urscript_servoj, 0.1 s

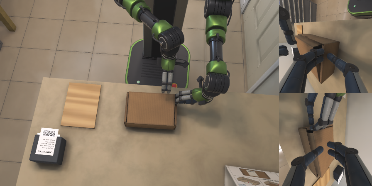R joints -41 4 102 -5 -100 37, 499 50 147, 73 4 -68, 68 4 74, 9, tips 0 -14 145, 12 13 147, -12 13 147. L joints 2 8 86 7 -93 -88, 521 118 78, 5 -73 -68, -4 68 -73, 7, tips 0 12 146, 12 -12 147, -12 -11 147. Torso joints 781. Base. Camera 947 14 1193, -37 -7 -93, -13 99 -2
servoj([-0.7176, 0.0675, 1.7835, -0.0814, -1.7497, 0.6407]) # right
rq_move(236) # right
set_thumb([0.000, -0.014, 0.145]) # right
set_index([0.012, 0.013, 0.147]) # right
set_middle([-0.012, 0.013, 0.147]) # right
servoj([0.0271, 0.1350, 1.5040, 0.1180, -1.6256, -1.5276]) # left
rq_move(241) # left
set_thumb([0.000, 0.012, 0.146]) # left
set_index([0.012, -0.012, 0.147]) # left
set_middle([-0.012, -0.011, 0.147]) # left
set_torso([0.781])
set_base([0.000, 0.000, 0.0000])

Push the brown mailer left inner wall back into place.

servoj([-0.7694, -0.0021, 1.7923, -0.1402, -1.6319, 0.6912]) # right
rq_move(192) # right
set_thumb([0.000, -0.025, 0.145]) # right
set_index([0.012, 0.023, 0.147]) # right
set_middle([-0.012, 0.023, 0.147]) # right
servoj([0.0208, 0.1375, 1.4834, 0.1031, -1.6145, -1.5193]) # left
rq_move(255) # left
set_index([0.012, 0.002, 0.142]) # left
set_middle([-0.012, 0.001, 0.142]) # left
set_torso([0.780])
set_base([0.000, 0.000, -0.0002])
